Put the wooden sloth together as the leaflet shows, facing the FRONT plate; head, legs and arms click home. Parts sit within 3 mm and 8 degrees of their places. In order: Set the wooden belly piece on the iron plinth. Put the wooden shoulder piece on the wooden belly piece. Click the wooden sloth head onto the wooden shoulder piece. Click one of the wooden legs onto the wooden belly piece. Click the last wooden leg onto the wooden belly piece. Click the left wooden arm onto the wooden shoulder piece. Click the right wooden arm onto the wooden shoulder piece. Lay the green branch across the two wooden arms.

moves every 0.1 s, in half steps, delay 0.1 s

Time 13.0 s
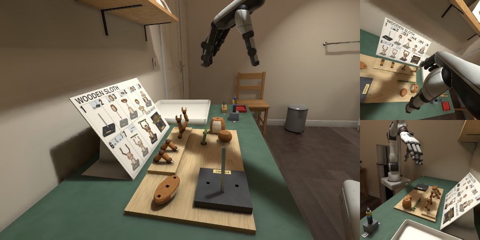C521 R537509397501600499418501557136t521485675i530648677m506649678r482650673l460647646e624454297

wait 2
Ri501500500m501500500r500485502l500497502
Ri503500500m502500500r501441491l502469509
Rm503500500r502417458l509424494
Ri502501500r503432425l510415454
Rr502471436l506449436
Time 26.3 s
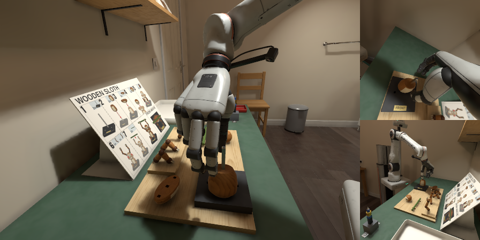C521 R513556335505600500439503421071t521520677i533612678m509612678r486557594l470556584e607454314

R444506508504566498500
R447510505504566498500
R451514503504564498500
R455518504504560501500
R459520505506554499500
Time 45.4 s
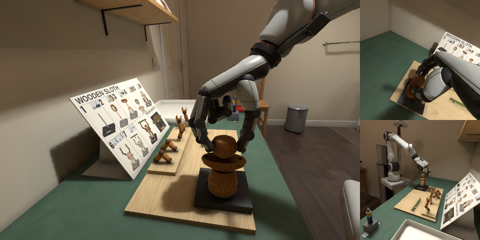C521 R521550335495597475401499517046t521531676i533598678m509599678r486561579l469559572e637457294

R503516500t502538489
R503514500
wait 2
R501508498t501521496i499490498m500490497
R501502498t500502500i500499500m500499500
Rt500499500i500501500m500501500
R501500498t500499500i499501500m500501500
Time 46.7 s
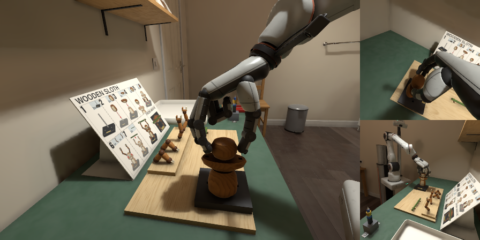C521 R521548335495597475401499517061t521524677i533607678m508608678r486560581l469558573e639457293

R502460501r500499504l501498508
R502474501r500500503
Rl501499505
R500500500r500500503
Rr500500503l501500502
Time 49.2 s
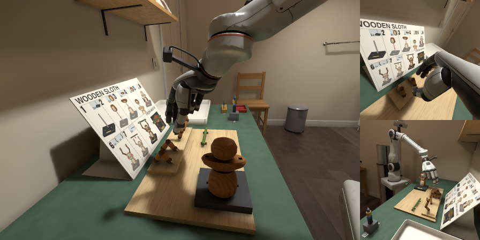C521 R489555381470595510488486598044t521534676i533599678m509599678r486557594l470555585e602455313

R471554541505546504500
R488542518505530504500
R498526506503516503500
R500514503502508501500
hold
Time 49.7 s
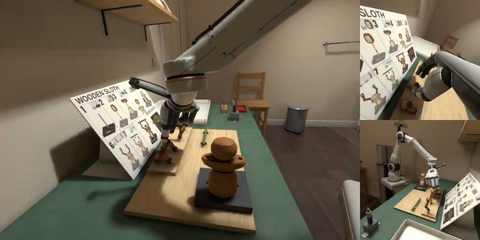C521 R484566389471593522520483597044t521534676i533599678m509599678r486557594l470555585e585460317

hold
hold
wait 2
R504498501
hold
hold
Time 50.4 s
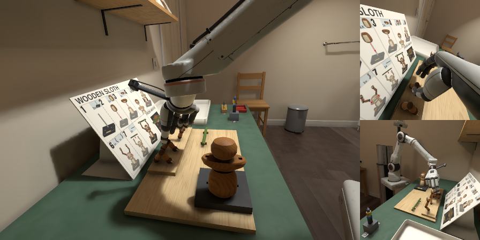C521 R484567389472593522520483596044t521534676i533599678m509599678r486557594l470555585e585460317

R503498500
hold
R503500500t500503500i500498500m500498500
R505514504t500505500i500496500m500496500
R508530506497502500500t500505500m500495500
R508536506t500504500i500496500m500495500
R505532504497500500500t500504500i500496500m500495500
R504524501i500496500m500495500
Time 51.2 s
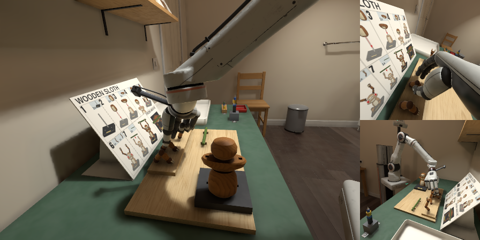C521 R485573390472594521521485596032t522540676i533594678m509593678r486557594l470555585e582461319

R503514500t500504500i500496500m500495500
R503506500t500504500i500496500m500495500
Rt500504500i500496500m500495500
Rt500504500i500496500m500495500
Rt500504500i500496500m500495500
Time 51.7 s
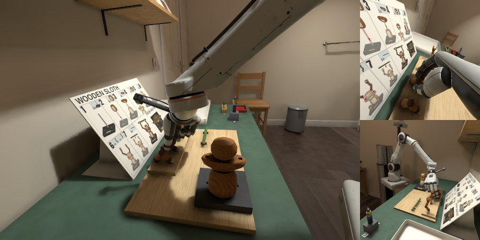C521 R485576390472594520521485597019t522546677i533588678m509585678r486557594l470555585e581462319

Rt500499500i500496500m500495500
Ri500496500m500501500
Ri500496500m500501499
Ri500496500
Ri500498500
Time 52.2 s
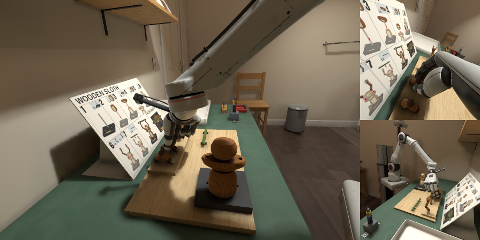C521 R485576390472594521521485597017t522545677i534582678m509583678r486557594l470555585e581462319

Rt501513497i499496498m499494498r500500498l500500498
Rt501522493i498492496m499491496r500500496l500500496
Rt501520494r500500496l501500496
Rt501524491i498489496m500489495r500500496l501501496
R506496499502500504500t502528490i498487496m499487495r500500496l501501496
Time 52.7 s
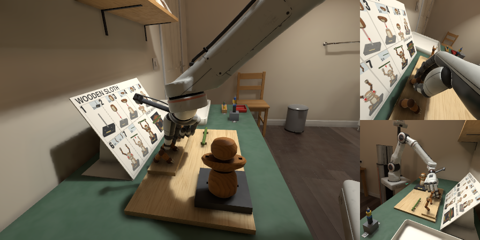C521 R485576390472594521521485597011t523549676i533581677m509582677r486557590l470556581e581462319

R506496499502500507500i498487495m499487494r500501496
R506492499t502530489i497486495m499486494r500501496l500501497
R503488500t503534486i497484493m499484492r499501496l500501497
R502486501498500499500t503537484i496482493m499482491r499501496l500501497
R502484501t504539483i496481492l500501497
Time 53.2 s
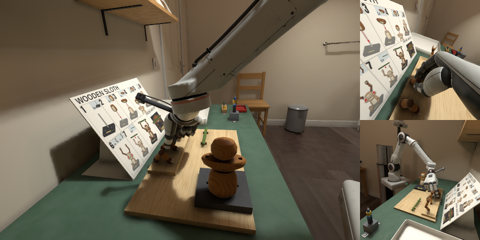C521 R485575390469593521522485596010t523550676i534580677m508581677r486558583l470558575e582461319

R503486500r500502498
R503486500t503536485i497482493r500502498l500501498
R500490500t502529488i498486494m500486493r500502498l500501498
Rt502526490i498487495m500487494r499502498l500501499
hold
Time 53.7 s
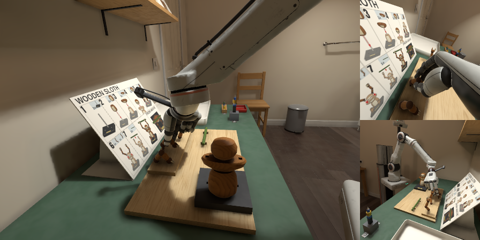C521 R485572390470593521521485597010t523550676i533580677m509582677r486560579l469559572e583461319

R503498500
hold
R505484497500490500500
R512462492502478501500
R522438482502464501500t502529489i497486495m499486494
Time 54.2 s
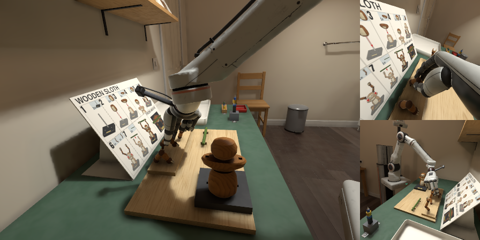C521 R486569389468593519514485598010t523550676i533580677m509582677r485561579l468560572e588459318

R530424470502450501500t503533486i497484493m498484492
R535424464500446500500t503538483i496481492m498481490
R536434462500452500500
R533444463499456502500
R530458467499462502500
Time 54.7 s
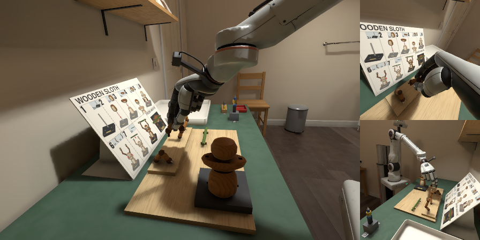C521 R494551379463593504470484594009t522550675i532581677m508581677r485561579l468560572e616453308

R526466472500468500500
R522476474500474500500
R519482477499478502500
R521490478497480500500
R519492480498480499500
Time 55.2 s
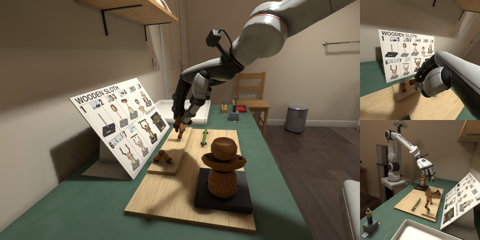C521 R500545372463593495448484584009t522550675i532581677m508581677r485561579l468560572e628454302

R518498478500482500500
R517502480500484500500
R515506481497484500500
R515510481497484500500
R515514481500482500500
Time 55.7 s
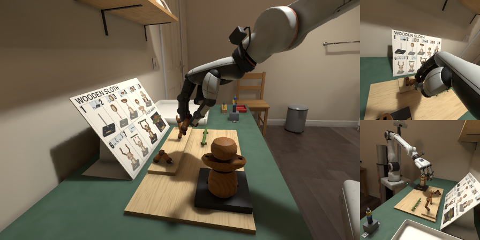C521 R504546366464593489435484574009t522550675i532581677m508581677r485561579l468560572e632455298

R515518481500480500500
R517522480500478500500
R518526478500474500500
R519532474500470500500
R521540471500466500500
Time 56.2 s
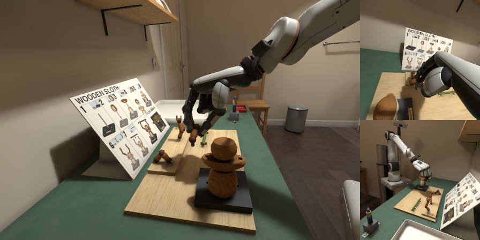C521 R509553359467593481420483557009t522550675i532581677m508581677r485561579l468560572e630455297

R524548468500462500500
R521554468500458500500
R520556470498458499500
R515548479497468500500
R510538488497480500500
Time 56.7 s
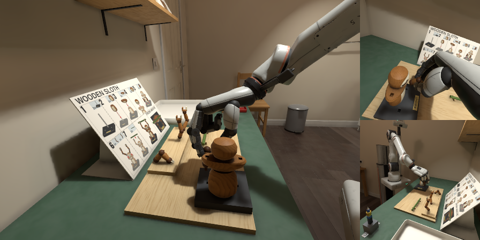C521 R514566351475593472405482526009t522550675i532581677m508581677r485561579l468560572e621454305

R505524494498488499500
R503512497
R503504500500498500500
Rt501531487i498483493m500484492
Rt500525490i499486495m500487494
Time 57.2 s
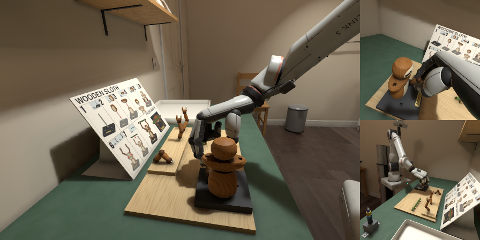C521 R515570350477593470404483521009t522550675i533581677m508582677r485561579l468560572e617453308

hold
Rt500526490i497487495
hold
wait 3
R498500499
hold
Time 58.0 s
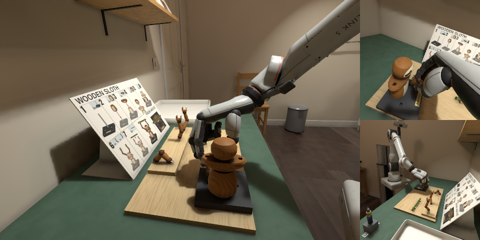C521 R515570350477593470404483521010t522550675i533580677m508582677r485561579l468560572e617453308

hold
hold
R500502497497504500500
R497504495496508499500
R497504495
R500504497
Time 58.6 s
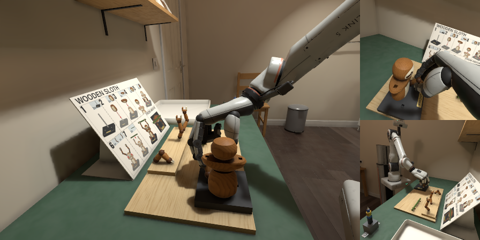C521 R514571349476592469404484525010t522550675i533580677m508582677r485561579l468560572e617453308

R501506498
R502508501499500502500
R502510501
R502510501
R501506498t501526490
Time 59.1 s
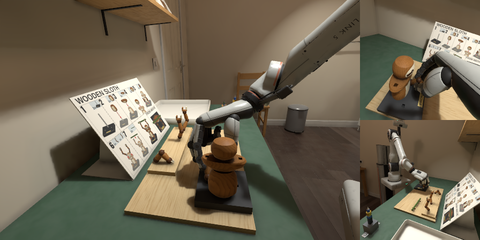C521 R514573349476592469405483525010t522550675i533580677m508582677r485561579l468560572e616453310

Rt502530488i498485494m499485493
Rt503534486i497483493m499483492
Rt503538484i497481492m499481491
hold
R501502498501500498500
R501506498504500498500t503531487i496484493m500484492
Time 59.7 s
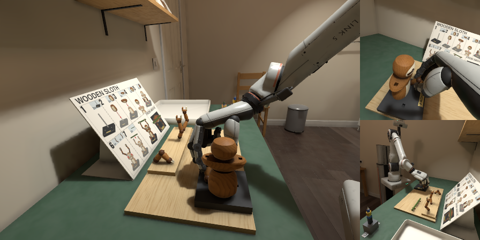C521 R514573349476592469405483525009t522550675i534580677m508582677r485561579l468560572e616453310

R501510496507500498500t502528489i496486494m500486493
R501512496510500498500t503532487i496484493m500484492
R501514493510500498500t503536485i496482493m500482491
R501518493507500498500t504537484i496481492m499481490
R502518494504500498500
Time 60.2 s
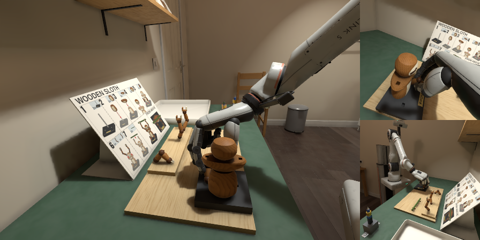C521 R514575349477594475405483524009t521551675i533580677m509582678r485561579l468560572e617453308

Rt505537483m499481490
R501518496
hold
R501516496t503529489i497486495m499485493
R501508496t501510497i499495498m499495498
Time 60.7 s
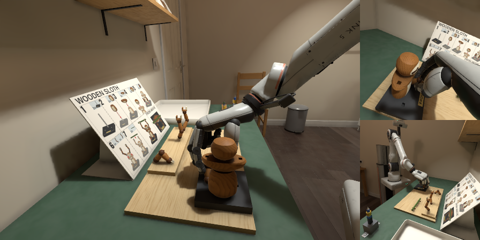C521 R514575349477594476405482524009t521551675i533580677m509582677r485561579l468560572e617453308

R501500496t500499500i500501500m500501500
R501500496t500499500i500501500m500501500
Rt500498500i500501500m500501500
Rt501498500i500502500m500501500
Rt501495500i500506500m500506499r500499502l500499502
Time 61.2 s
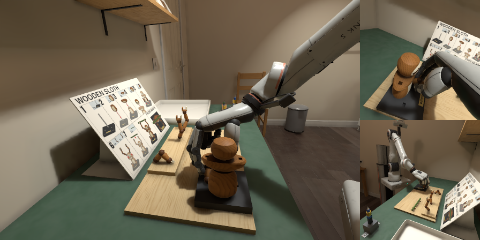C521 R514575348478594476404483524016t521547675i534583677m508585678r485561579l468560572e618454307

Rt501493501i500509500m501508499l501496504
Rt500495501i500506500m501506500r500497509l501498506
R500496500t500497501i500503501r500498506l502497505
R500478500t500493501i500507501m500506501r501496506l501499507
R500452503500504500500t500493500i500508500m500507500r501498505
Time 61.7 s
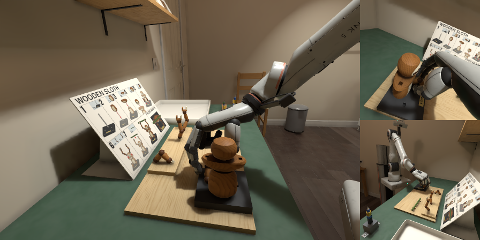C521 R514573348478594476404483524033t521539677i534593678m509594678r486557588l470555580e619454306

R498436512496522502500i500506500r500499504l500501504
R496434520492542504500l501500503
R494442526490548502500r500501502
R490452528493544502500r500501502
R486460527495538503500
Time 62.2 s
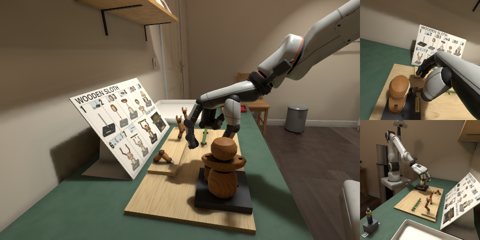C521 R512558354468593479418484555044t521534676i534599678m509599678r486557593l470555585e632456296

R485468524495532503500
R483474520496526502500
R482480516496522502500
R483484514497520500500
R485490511497518500500
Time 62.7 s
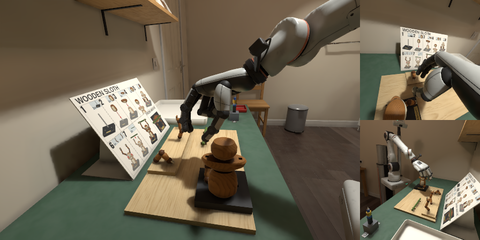C521 R507551359463591483434486574044t521534676i534599678m509599678r486557593l470555585e634456297

R484490510497516503500
R485494509497514503500
R485496509499514502500
R485496509497514500500
R484496510497516500500
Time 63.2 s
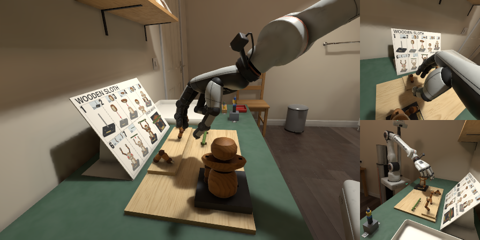C521 R502549362459590487445487583044t521534676i534599678m509599678r486557593l470555585e633455299

R482498509496516502500
R481502510497518503500
R478506511496520502500
R474510512496524502500
R469518513496530502500
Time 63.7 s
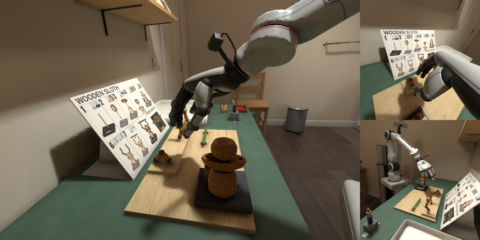C521 R496551365456589491462490592044t521534676i534599678m509599678r486557593l470555585e626454304

R462524515493538502500
R455530517492544504500
R452540517492550504500
R449552515491556505500
R461550509492546504500
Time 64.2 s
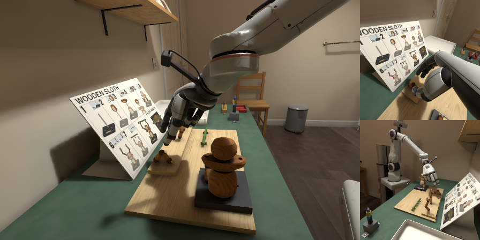C521 R484560370453588505505497600044t521534676i534599678m509599678r486557593l470555585e603455312

R481538505495530503500
R495522503497518503500
R499510502499510502500
R502504501
hold
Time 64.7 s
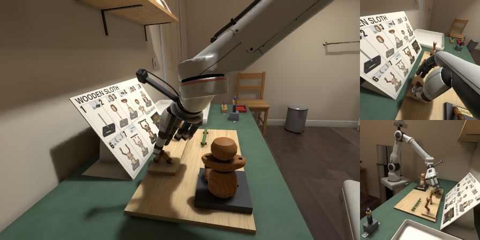C521 R480566371452587510521500598044t521534676i534599678m509599678r486557593l470555585e593457313

hold
hold
R504514501501500498500t500503500i500495500m500496500
R505530504503498497500t500504500i500494500
R503536503503498497500i500494499m500495500
R503530503t500503500i500494499m500495500
